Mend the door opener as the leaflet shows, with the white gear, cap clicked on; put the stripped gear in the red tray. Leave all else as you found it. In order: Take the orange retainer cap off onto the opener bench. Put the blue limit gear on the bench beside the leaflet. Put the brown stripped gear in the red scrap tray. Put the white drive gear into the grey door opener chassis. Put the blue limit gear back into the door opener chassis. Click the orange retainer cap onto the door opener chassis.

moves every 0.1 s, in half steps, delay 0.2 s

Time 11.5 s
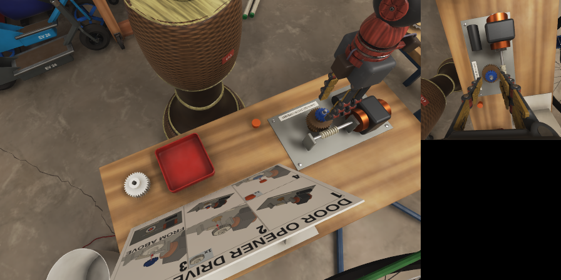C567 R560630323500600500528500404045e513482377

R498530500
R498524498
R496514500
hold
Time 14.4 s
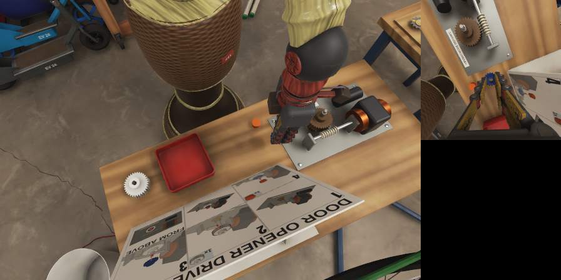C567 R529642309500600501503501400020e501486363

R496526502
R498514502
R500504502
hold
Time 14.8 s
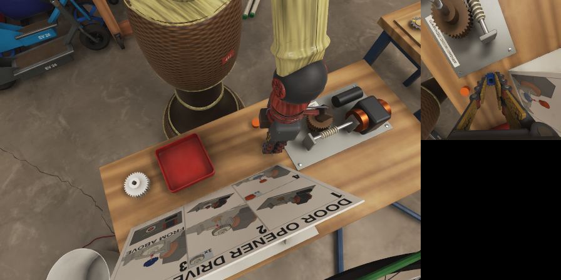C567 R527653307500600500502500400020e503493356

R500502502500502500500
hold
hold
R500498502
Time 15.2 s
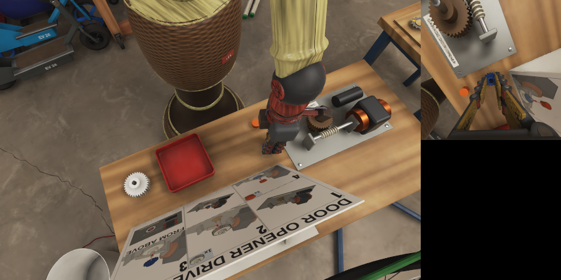C567 R527653307500600500501500400020e503493356

hold
hold
hold
R500496502
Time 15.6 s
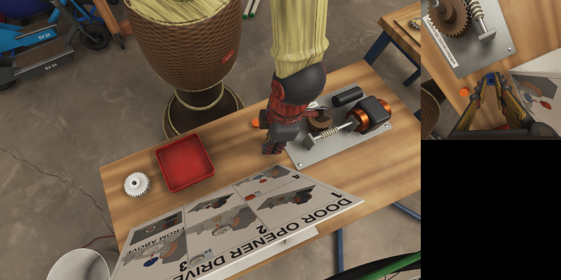C567 R527653307500600500501500400020e503493356

hold
hold
hold
R498496502500500500512
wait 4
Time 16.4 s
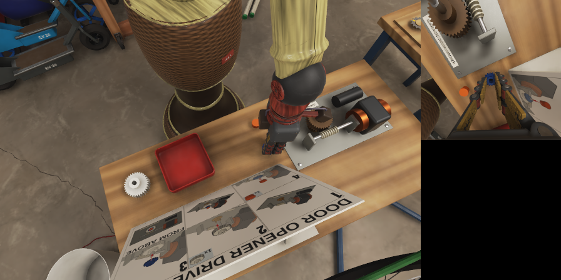C567 R527653307500600500501500400020e503493356

hold
R500498504500500500540
R500482504500500500540
R500460504498500500540
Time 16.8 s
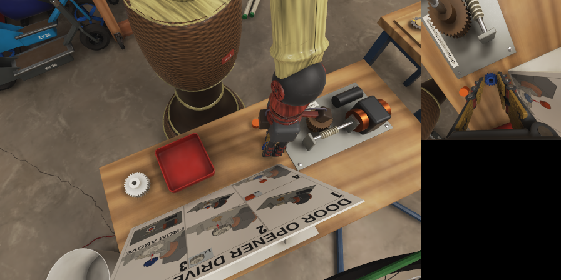C567 R527653307500600500501500400033e503493356

R507450511499502488536
R514458521500506472500
R520464526501508462500
R522466526499510460500
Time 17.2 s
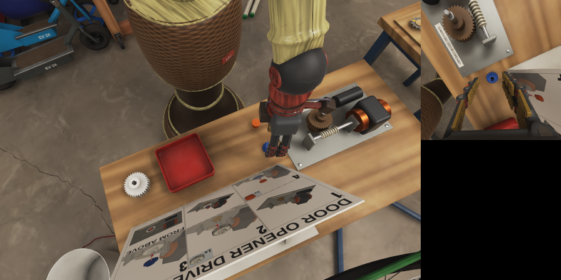C567 R528646309506600500499500400064e501488360

R524466528499514458500
R526466532498518456500
R529464534496520456500
R531468541493524457500
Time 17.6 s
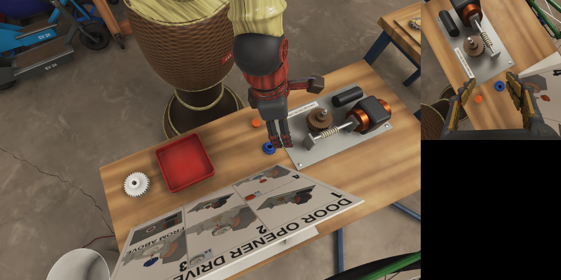C567 R533639314535594497490500401078e492483366

R533472545491530459500
R532478547489536465500
R532484549490540473500
R531494545492538479500
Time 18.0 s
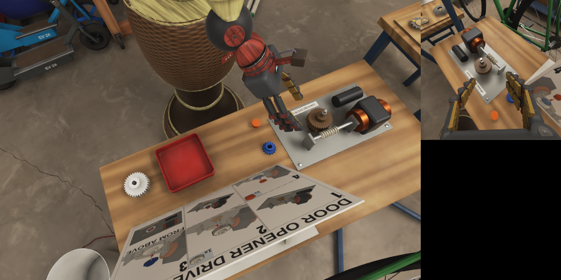C567 R540633323559578481470500405078e486482375

R527502536491532483500
R522512520495522490500
R516518503498510494500
R508516497
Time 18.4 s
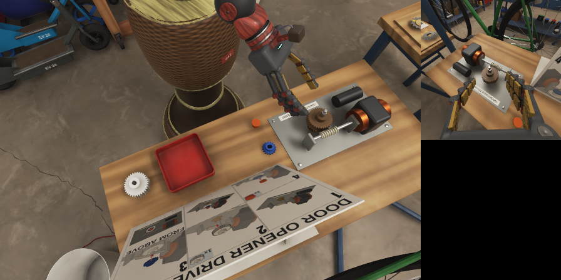C567 R547633331562568460446499416078e488486388

R502506498
hold
hold
R508506495498502500497
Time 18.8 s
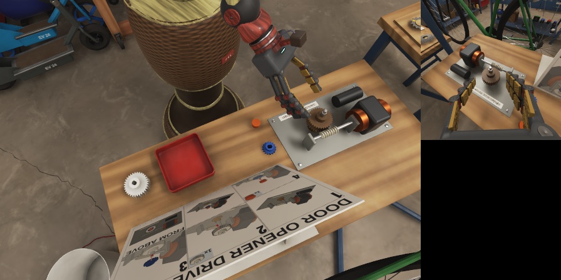C567 R549636330562567459444500417078e491489387

R521518486
R530528480500500500500
R532532478
R530528482
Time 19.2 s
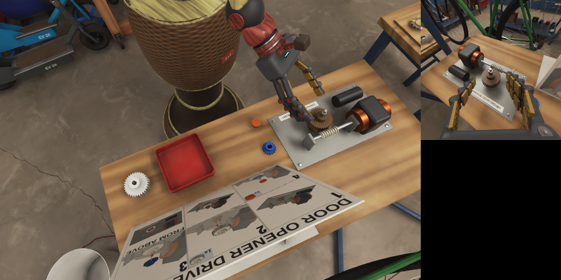C567 R552639328562567458444500417078e493491385

R521520486
R511508493
hold
R498496502
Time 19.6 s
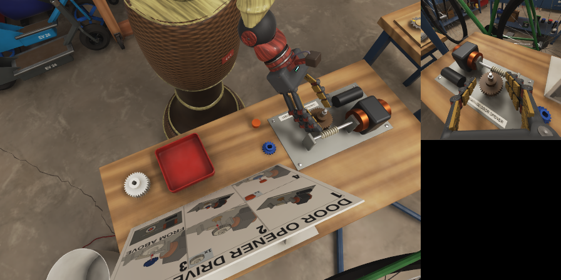C567 R558645324562567458444500417075e499498379

R498498502500500500460
R500498500500500500460
R500496500500500500460
hold
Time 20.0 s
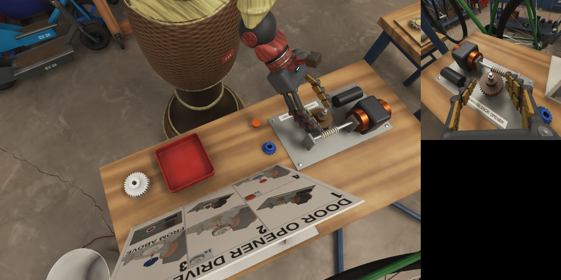C567 R558645324562567458444500417075e500498379

R498496502500500500460
R498498502500500500460
R498498502500500500490
R498498502500500500490
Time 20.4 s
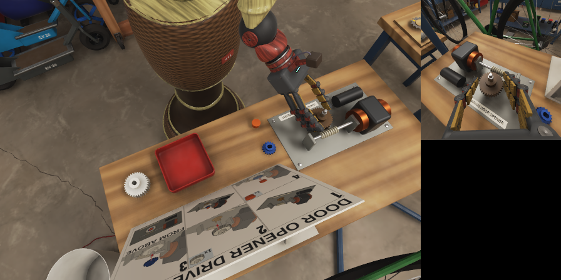C567 R558645324561567458444500417064e500498379

R498498502500500500490
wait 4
R498484502
R498468502
R498446502
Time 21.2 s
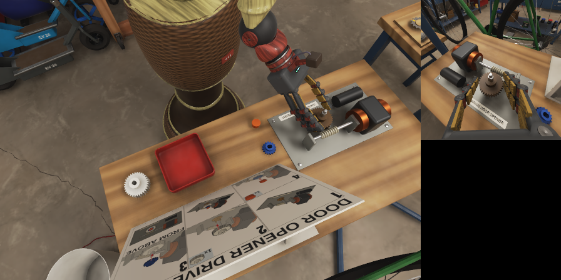C567 R558645324561567458444500417064e500498379

R498432502
R498424504
R496428504
R486442497500502498500
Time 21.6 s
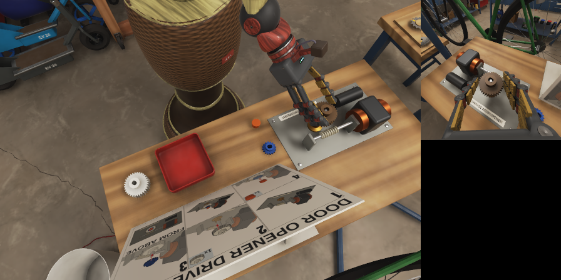C567 R558635324561567458444500417064e495491385

R471458490500506498500
R441482481500514500500
R416498473500520500500
R402506470498522500500
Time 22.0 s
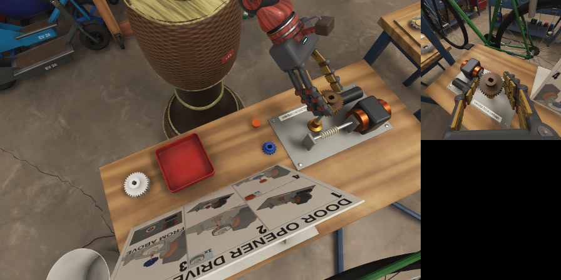C567 R555623324561567457442500419064e489483394

R396508468498524500500
R394510469500526500500
R394510469500526502500
R394510469500526502500
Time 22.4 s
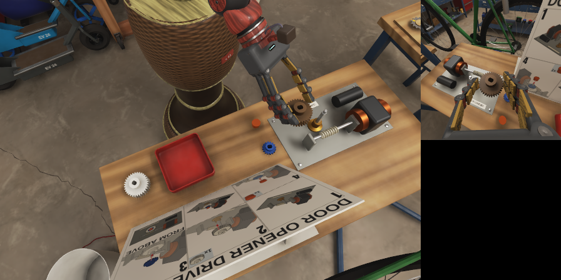C567 R535624318554566448430500428064e482482394

R394508469500526502500
R394510469498526502500
R396510470498526502500
R396512470500526502500
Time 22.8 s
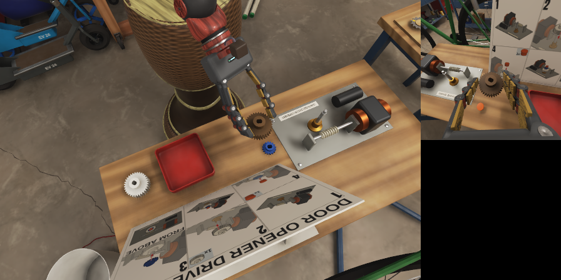C567 R513627312543567439418501442064e476483392

R396514470500526502500
R400520472498524502500
R408526475498522502500
R416532477500522502500
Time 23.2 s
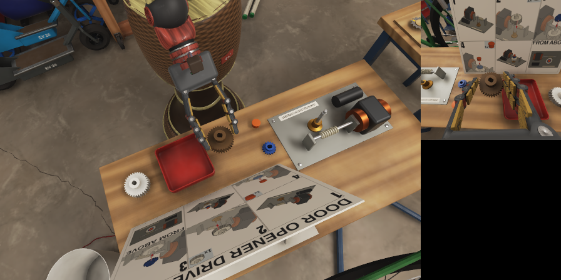C567 R490630305532567433409501458064e469486388

R425534480500520502500
R443528485500514502500
R463520491500510502500
R482508497
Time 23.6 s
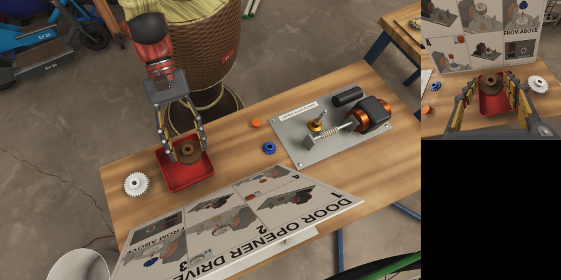C567 R472638300521567429404501472064e462491381

R496500502
hold
hold
hold
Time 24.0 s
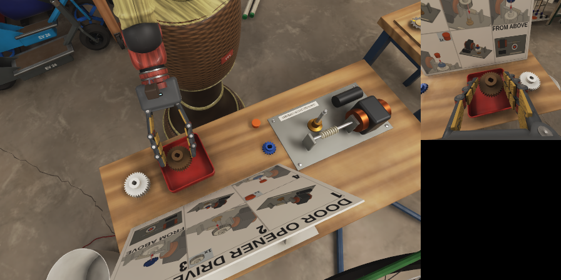C567 R467641299518567428403500476064e461494379

hold
R506512506
R511530511e500528470
R509542509e499534458
R504544504
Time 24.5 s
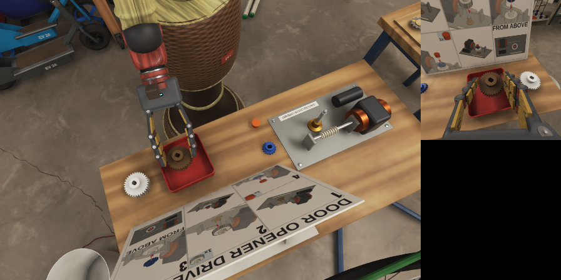C567 R467642299518567428403500476064e461495378

R500532502
R500518504
R500506506
hold
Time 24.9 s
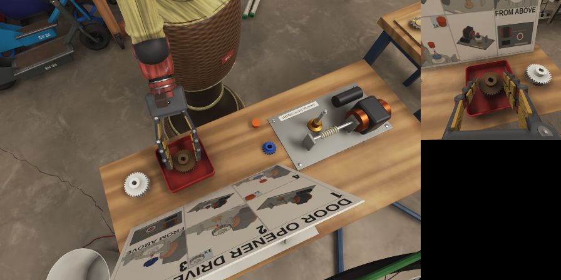C567 R469651299518567428403500476064e460502370

hold
hold
R500496502500500500500
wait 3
R500498502500500500511
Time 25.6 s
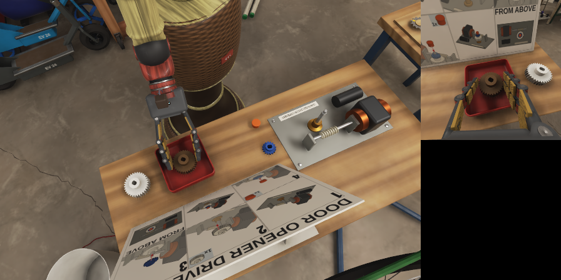C567 R469652300518566427403500476064e460503370

hold
hold
hold
hold
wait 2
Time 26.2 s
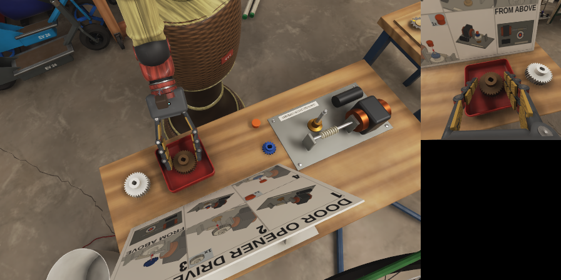C567 R469652300518567427403500476070e460503369

hold
R500490504
R499478508
R497462512500500500470
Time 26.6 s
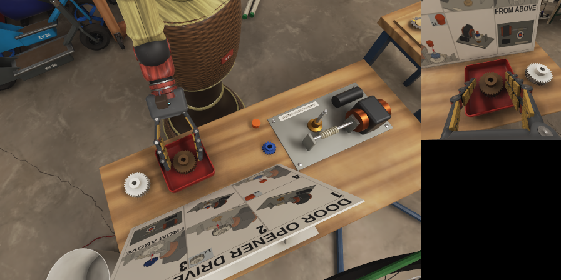C567 R469652300518567427403500476075e460503369

R497442514
R493438507502494500500
R480458494508478503500
R467482483514464505500
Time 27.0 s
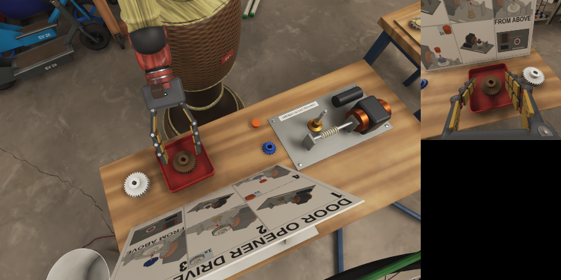C567 R468643302518567428403500476074e460497376

R460492479515456507500
R458492479517454509500
R457490481517452511500
R459490483517452513500
